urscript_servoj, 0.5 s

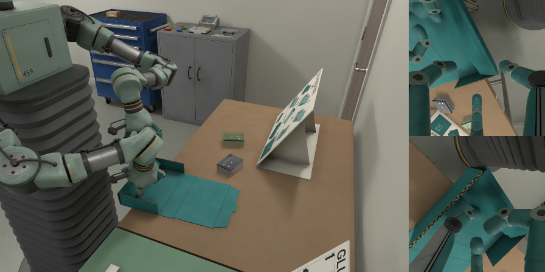R joints 56 19 -66 77 116 -114 -23, 468 -51 40, -31 24 -92, -33 88 34, 10, tips 0 0 147, 17 9 108, -17 10 109. L joints 59 23 -75 119 102 -132 138, 425 63 106, 20 1 -98, -98 -6 -20, 73, tips 0 47 147, 38 -22 147, -37 -21 147. Torso joints 488. Base. Camera 926 -646 688, -32 79 -53, 92 38 1
servoj([0.9709, 0.3231, -1.1487, 1.3496, 2.0268, -1.9916, -0.3950]) # right
rq_move(237) # right
set_thumb([0.000, 0.000, 0.147]) # right
set_index([0.017, 0.009, 0.108]) # right
set_middle([-0.017, 0.010, 0.109]) # right
servoj([1.0349, 0.4003, -1.3156, 2.0777, 1.7809, -2.3057, 2.4137]) # left
rq_move(124) # left
set_thumb([0.000, 0.047, 0.147]) # left
set_index([0.038, -0.022, 0.147]) # left
set_middle([-0.037, -0.021, 0.147]) # left
set_torso([0.488])
set_base([0.000, 0.000, 0.0000])

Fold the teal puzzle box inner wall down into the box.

servoj([0.9690, 0.3230, -1.1490, 1.3497, 2.0235, -1.9905, -0.3954]) # right
rq_move(234) # right
set_thumb([0.000, -0.003, 0.148]) # right
set_index([0.017, 0.009, 0.109]) # right
servoj([1.0145, 0.3677, -1.3013, 2.0123, 1.7681, -2.2859, 2.3557]) # left
rq_move(134) # left
set_thumb([0.000, 0.043, 0.147]) # left
set_index([0.037, -0.022, 0.147]) # left
set_middle([-0.037, -0.022, 0.147]) # left
